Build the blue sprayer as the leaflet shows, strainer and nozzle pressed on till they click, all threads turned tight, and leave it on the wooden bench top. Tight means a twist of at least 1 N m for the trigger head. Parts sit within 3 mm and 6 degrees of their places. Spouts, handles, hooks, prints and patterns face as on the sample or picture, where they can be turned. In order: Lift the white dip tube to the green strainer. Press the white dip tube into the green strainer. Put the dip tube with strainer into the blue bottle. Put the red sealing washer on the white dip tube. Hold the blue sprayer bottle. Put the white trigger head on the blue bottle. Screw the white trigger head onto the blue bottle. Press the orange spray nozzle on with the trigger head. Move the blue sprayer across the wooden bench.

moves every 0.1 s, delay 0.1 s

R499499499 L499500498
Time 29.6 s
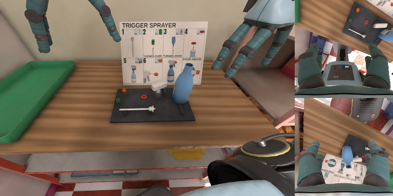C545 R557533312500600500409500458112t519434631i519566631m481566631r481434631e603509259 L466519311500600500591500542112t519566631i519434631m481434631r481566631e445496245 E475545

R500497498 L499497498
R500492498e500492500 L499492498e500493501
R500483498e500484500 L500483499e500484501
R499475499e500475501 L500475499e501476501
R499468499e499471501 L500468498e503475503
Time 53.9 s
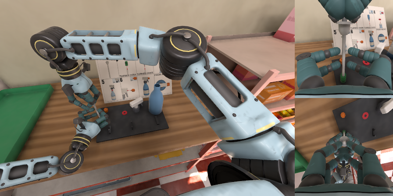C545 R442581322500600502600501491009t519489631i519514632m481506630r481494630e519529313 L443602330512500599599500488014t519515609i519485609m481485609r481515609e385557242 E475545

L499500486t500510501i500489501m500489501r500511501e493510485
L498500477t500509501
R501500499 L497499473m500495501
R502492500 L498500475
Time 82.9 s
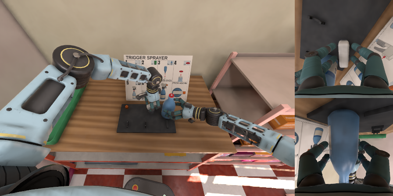C550 R531633343419534548450500414071t519457631i519544631m481544631r481455632e609581256 L505638350500600500459500591032t519523631i519476631m481476631r481524631e448546313 E512550

Rt500504500i500496500m500495500r500504500 Lt500494500i500505500m500505500r500495500
Rt500504500r500504500 Lt500494500i500505500m500505500r500495500
Rt500500499i500496500m500500499r500504500 Lt500494500i500505500m500505500r500495500
Rt500506499i500491499m500490499r500509499 Lt500499500i500501500m500505500r500495500
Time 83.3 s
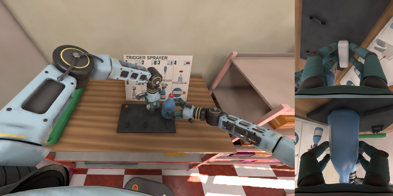C550 R532633343419534547450500414066t519460631i519542631m481541631r481458632e609581256 L505638350500600500459500591022t519517632i519480631m481481631r481519631e448546313 E512550

Rt500520497i500469494m500468494r500531494 Lt500492497i500511497m500510497r500490497
Rt500533491i500451482m500451482r500548483 Lt500480490i500530485m500528486r500472486
Rt500536489i500448478m500447478r500553478 Lt500469482i500544470m500542471r500458471
Lt500468479i500546465m500545466r500456466
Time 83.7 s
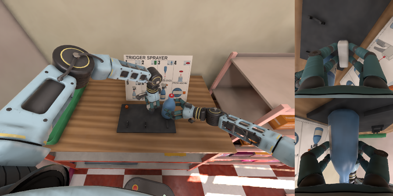C550 R532633343419534548450500414058t519463630i519537631m481537631r481462631e609581256 L505638350500600500459500591018t519515631i519481631m481483631r481517631e448546313 E512550

Rt500533490r500550479 Lt500469481i500546466r500457468
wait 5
R500499499
hold
hold
L499489499
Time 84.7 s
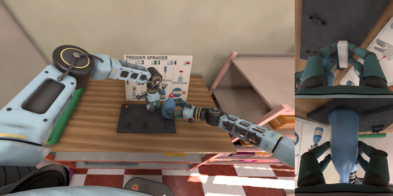C550 R532633343419533548450500414057t519464630i519537631m481537631r481463631e609581256 L505638350500600500459500591017t519514630i519481631m481483631r481516630e448546313 E512550

L499478499
L499460499
L499447498
L499437498
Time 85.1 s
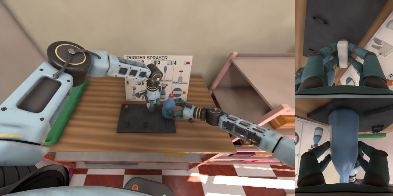C550 R532633343419533547450500414057t519464630i519537631m481537631r481463631e609581256 L505630350500600500459500591017t519514630i519481631m481483631r481516630e445540313 E512550

L499433498
L500431499
L501431499499499501500
L508434499500493501500
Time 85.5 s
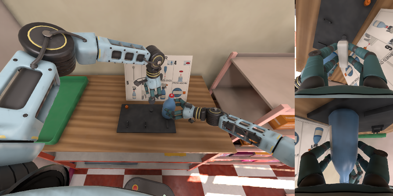C550 R532633343419533548450500414057t519464630i519537631m481537631r481463631e609581256 L505610349500600501459500591017t519514630i519481631m481483631r481516630e442532311 E512550

L517441498500484500500
L535459496500469500500
L550478496500456500500
L555493495500451500500
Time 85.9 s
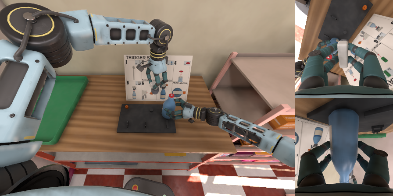C550 R532633343419534548450500414057t519464630i519537631m481537631r481463631e609581256 L513590349500600500439500579017t519514630i519481631m481483631r481516630e451525308 E512550

L552500496500454500500
L540501496500464500500
L527501497500475499500
L514501497501485499500
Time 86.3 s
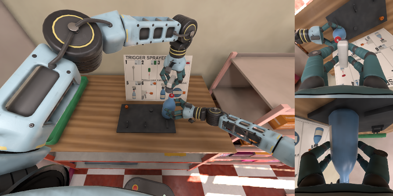C550 R532633343419533548450500414057t519464630i519537631m481537631r481463631e609581256 L528589348499600500410499544017t519514630i519481631m481483631r481516630e465528305 E512550

Lt500470482i500546465
L500500499
hold
hold
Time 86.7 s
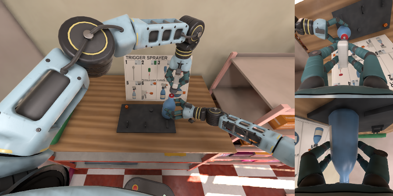C550 R532633343419534548450500414057t519464630i519537631m481537631r481463631e609581256 L532589348499600500405499532017t519514630i519481631m481483631r481516630e469529304 E512550

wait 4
L498499498500501500500
L497500496500501499500
L496501494500502499500
L495502493500502499500
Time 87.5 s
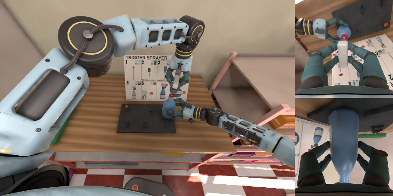C550 R532633343419533548450500414057t519464630i519537631m481537631r481463631e609581256 L532589348500600500405500533017t519514630i519481631m481483631r481516630e468529304 E512550

L495502493500502500500
L496502493500502500500t500471483m500544465
L496502493500502500500
L496502493499502500500
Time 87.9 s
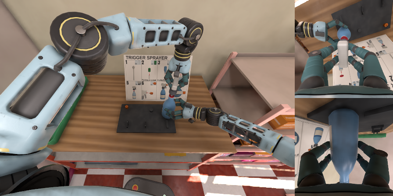C550 R532633343419533548450500414057t519464630i519537631m481537631r481463631e609581256 L531590346500600500406500535017t519514630i519481631m481483631r481516630e465527305 E512550

L496503493499502500500
L497504495
L497505496500501500500
L498506498
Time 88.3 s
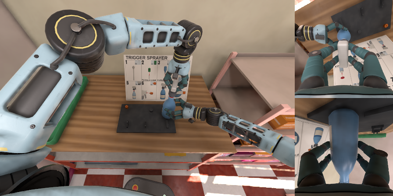C550 R532633343419533548450500414057t519464630i519537631m481537631r481463631e609581256 L530592344500600500407500537017t519514630i519482631m481483631r481516630e464527305 E512550

L498506499
L498506499
L498506499
L498506499
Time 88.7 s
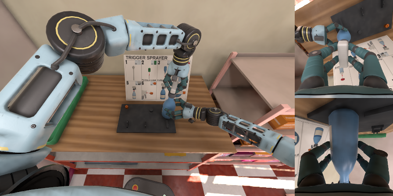C550 R532633343419533548450500414057t519464630i519537631m481537631r481463631e609581256 L530594344500600500407500537017t519514630i519482631m481483631r481516630e464528306 E512550

L498505499
hold
L498499499
hold
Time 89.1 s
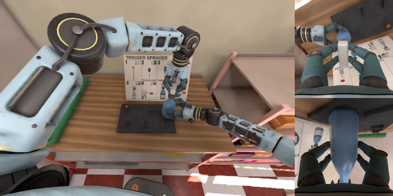C550 R532633343419533548450500414057t519464630i519537631m481537631r481463631e609581256 L530595344500600500407500537017t519515630i519482631m481483630r481516630e464528306 E512550

L499499499
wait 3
Lt500474487i500541472m500540473r500462475
Lt500489496i500520492m500519492r500482493
Lt500501500i500499500m500499500r500501500
Lt500503500i500497500m500497500r500503500
Li500497500m500497500
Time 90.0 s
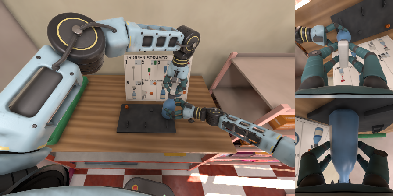C550 R532633343419533548450500414057t519464630i519537631m481537631r481463631e609581256 L530595344500600500407500537022t519517631i519480631m481481631r481519631e464528306 E512550

hold
Lr500501500
Li500501500
L498500499500502500500
L498500499500519500500
Rt500532491m501450477 L498500499500541500500
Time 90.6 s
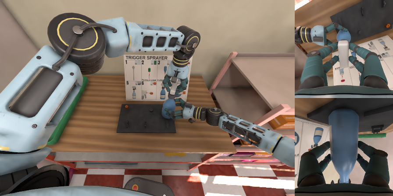C550 R532633343419533548450500414057t519464630i519537631m481537631r481463631e609581256 L530595344500600500409500542024t519518631i519479631m481480631r481521631e464528306 E512550

L499500499500559500500
L499500498500568500500
L499500498500571500500i500502499r500498499
L498500499500572500500r500497499
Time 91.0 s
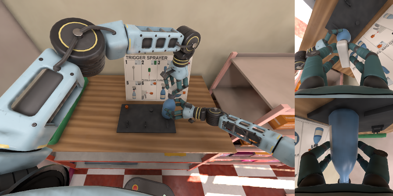C550 R532633343419534548449500414057t519464630i519537631m481537631r481463631e609581256 L530595344500600500460500592025t519518631i519478631m481480631r481522631e463531307 E512550

L498500499500572500500i500503499
L498500499500571499500
L498500499500571499500r500496499
L498500499500571500500i500504499
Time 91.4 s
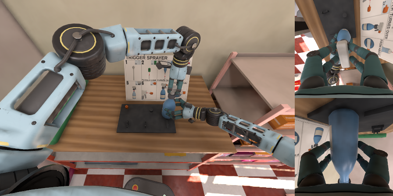C550 R532633343419534548449500414057t519464630i519537631m481537631r481463631e609581256 L530595344500600500531500595025t519518631i519478631m481480631r481522631e462533308 E512550

L499500499500572500500
L499500499500572500500r500496499
L499499498500572500500i500504499e500505501
L498500499500572499500i500505499r500496499
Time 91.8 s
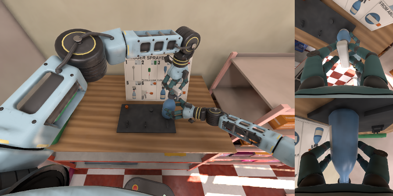C550 R532633343419534548449500414057t519464630i519537631m481537631r481463631e609581256 L530596344499600500595501531025t519518631i519478631m481480631r481521631e462536309 E512550

L498500498500572499500
L498499499500570499500r500495499
L498488499500553500500
L499476499500529500500i500505499
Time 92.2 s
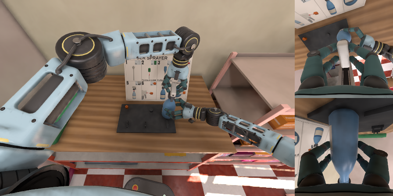C550 R532633343419533548449500414057t519464630i519537631m481537631r481463631e609581256 L530595344500600500589500455024t519518631i519478631m481480631r481521631e461537309 E512550

L499474499500493500500
L499482498500462500500t500504500i500503499m500498500r500497498
L498493499500441500500t500507500i500497499m500495500r500503499e502491496
L498498499500432500500i500493500r500507500
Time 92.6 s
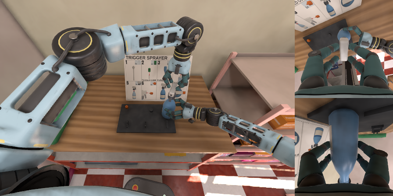C550 R532633343419533548449500414057t519464630i519537631m481537631r481463631e609581256 L530589344500600500598500480025t519521631i519481630m481478631r481519630e461534309 E512550

L498499500501430500500t500504500r500507501
L499500499500429500500t500502500i500495501m500498500
L499500499500429500500r500503501
L499500498500429500500
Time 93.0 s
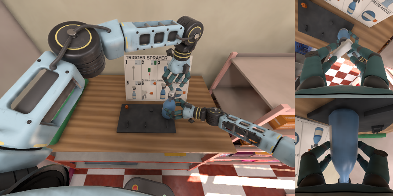C550 R532633343419533548450500414057t519464630i519537631m481537631r481463631e609581256 L530589344500600500581500558035t519526631i519475631m481475631r481525630e462532308 E512550

L498499498500429500500
L498499499500428500500
L498499499500428500500
L499500499500429500500
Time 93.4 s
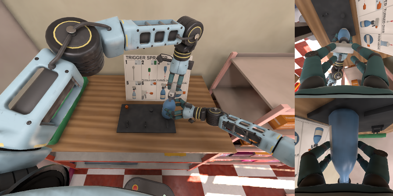C550 R532633343419533548450500414057t519464630i519537631m481537631r481463631e609581256 L530589344500600500521500598036t519526631i519474631m481474631r481526631e462530307 E512550

L499499499500429500500
L498499499500429500500e506492495
L498499499500428500500
L498500499500430500500
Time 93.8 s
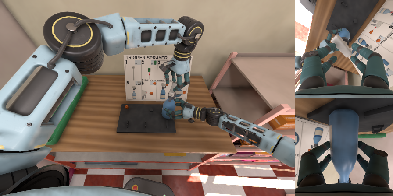C550 R532633343419533548450500414057t519464630i519537631m481537631r481463631e609580256 L530589344500600500434500575036t519526631i519474631m481474631r481526631e463527305 E512550

L499509499500447500500
L499519499500471500500
L498520498500507500500
L498513499500538500500t500497500i500504500m500503500r500497500
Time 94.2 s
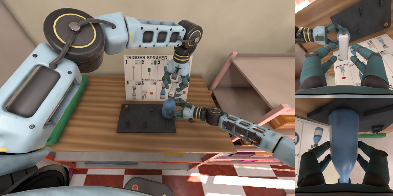C550 R532633343419533548450500414057t519464630i519537631m481537631r481463631e609580256 L530593344500600500409500542036t519526631i519474631m481474631r481526631e464527305 E512550

L498505499500559500500t500495499i500509498m500509498r500491498
L498501499500568500500t500498500i500502500m500502500r500498500
Rt499532492i501450478m501450477r501549479 L498500498500571500500t500494498i500512496m500510497r500488497
Ri501450478m501450477r501549479 L499500498500572500500t500485495i500527489m500523491r500474490
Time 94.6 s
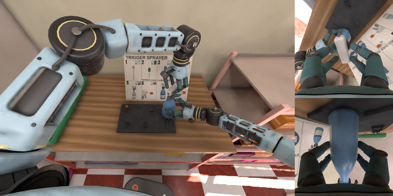C550 R532633343419534548449500414057t519464630i519537631m481537631r481463631e609580256 L530595344500600500460500592030t519522630i519476631m481480630r481524631e463530307 E512550

Ri501450478m501450477r501549479 L499500499500572500500t500479492i500535483m500531485r500466484
Ri501450478m501450476r501549478 L499500499500571499500t500504502i500499501m500493503r500500501
L498499499500571499500t500507503m500490503
L498499499500572500500t500508503m500489503r500501501
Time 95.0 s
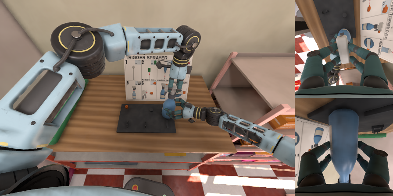C550 R532633343419534548449500414057t518464630i519537631m481537631r481463631e609580256 L530595344500600500541500591025t519519630i519478631m481482630r481523631e462533308 E512550

L498500499500572500500i500499501m500493502
L499500499500572500500t500501500i500501500m500499500r500498500e502505501
L499500499500571500500t500499500i500502500
L498500499500572500500m500502500r500497500
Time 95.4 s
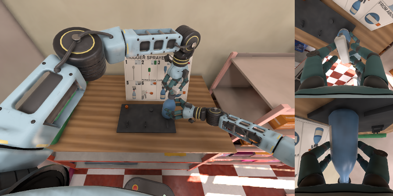C550 R532633343419534548449500414057t518464630i519537631m481537631r481463631e609580256 L530595344500600500595500531031t519523631i519476632m481477631r481524632e462535309 E512550

L498500499500572500500i500503500
L498500499500570500500i500504500m500501500
L498491499500553500500i500504499r500496499
L498480499500529500500i500504499
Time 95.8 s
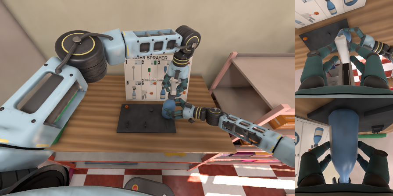C550 R532633343419534548449500414057t518464630i519537631m481537631r481463631e609580256 L530594344499600500589501455030t519522631i519477632m481478631r481524632e461537309 E512550

L499478499500494499500i500504499r500495499
L499485498500462499500t500503500i500501499m500497500r500498499
L499494498500441500500t500504500i500497499m500496500r500502499
L498498499500432500500i500495500m500496500r500505500
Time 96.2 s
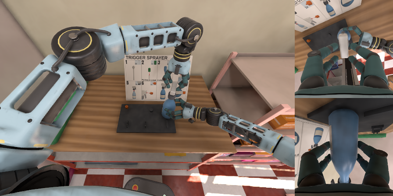C550 R532633343419534548449500414057t518464631i519537631m481536631r481463631e609580256 L530589344500600500596500471029t519523631i519479631m481477631r481521631e461534309 E512550

L499499499500430500500e504493497
L498499499500429500500
L498499499500429500500
L498499499500428500500
